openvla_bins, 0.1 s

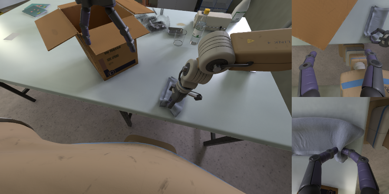R 119 27 521, -15 44 89, -40 79 -46, 5, tips 0 -13 144, 0 9 144. L -112 -163 319, 0 50 87, 97 21 -12, 126, tips 0 75 146, 0 -74 147. Head 14 60. Camera 1258, 0 -50 -87

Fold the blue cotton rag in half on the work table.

131 119 124 128 128 128 0 128 128 128 128 128 128 128 128 128 128 128 128 255 128 128 128 128 128 128 128 128
